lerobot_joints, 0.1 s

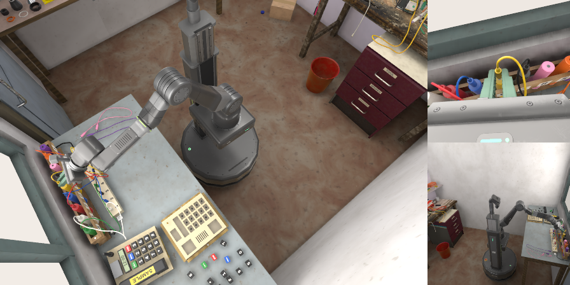R joints 85 44 59 -24 28 31, 23 -787 164, -13 -78 -62, -99 16 0, 10. Torso joints 281. Base. Camera 617 -469 1155, -34 23 -91, 60 80 -2
{"j1.pos": 85.2, "j2.pos": 44.0, "j3.pos": 58.9, "j4.pos": -24.2, "j5.pos": 28.0, "j6.pos": 30.7, "grip.pos": 9, "t1.pos": 281.5, "forward.pos": 0.0, "left.pos": 0.0, "turn_left.pos": 0.0}

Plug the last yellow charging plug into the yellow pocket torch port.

{"j1.pos": 85.2, "j2.pos": 44.2, "j3.pos": 58.9, "j4.pos": -24.4, "j5.pos": 27.7, "j6.pos": 30.9, "grip.pos": 0, "t1.pos": 281.5, "forward.pos": 0.0, "left.pos": 0.0, "turn_left.pos": 0.0}
